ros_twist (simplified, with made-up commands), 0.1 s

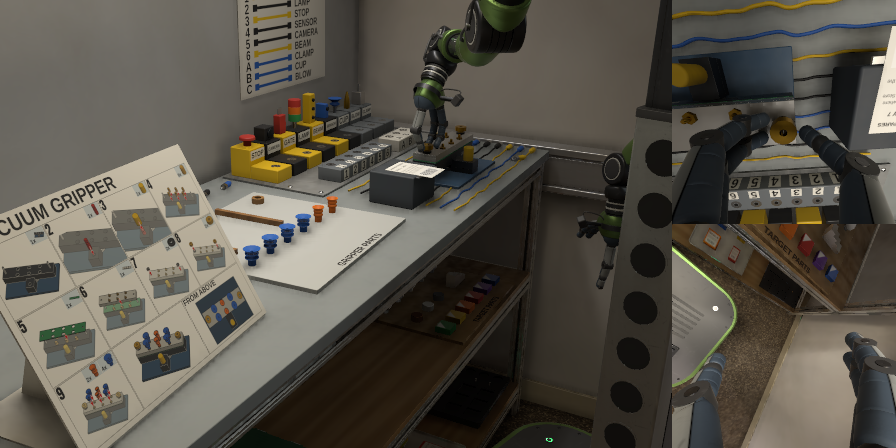R 147 -236 720, 44 -24 -87, 64 -60 49, 126, tips 0 -75 146, 12 74 147, -12 74 147. L 517 -59 959, 0 0 -100, -8 100 0, 32, tips 0 25 145, 12 -24 146, -12 -24 147. Base. Camera -614 1408 1440, 66 -67 -35, -71 -70 1

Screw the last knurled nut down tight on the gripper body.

right_twist: {linear: {x: 0.000, y: 0.000, z: 0.000}, angular: {x: 0.00, y: 0.00, z: 0.00}}
right_gripper: {position: 0.126}
right_thumb: {thumb_x: 0.000, thumb_y: 0.000, thumb_z: 0.000}
right_index: {index_x: 0.000, index_y: 0.000, index_z: 0.000}
right_middle: {middle_x: 0.000, middle_y: 0.000, middle_z: 0.000}
left_twist: {linear: {x: 0.000, y: 0.000, z: 0.000}, angular: {x: 0.00, y: 0.00, z: 0.00}}
left_gripper: {position: 0.022}
left_thumb: {thumb_x: 0.000, thumb_y: 0.000, thumb_z: 0.000}
left_index: {index_x: 0.000, index_y: 0.000, index_z: 0.000}
left_middle: {middle_x: 0.000, middle_y: 0.000, middle_z: 0.000}
cmd_vel: {linear: {x: 0.000, y: 0.000}, angular: {z: 0.00}}
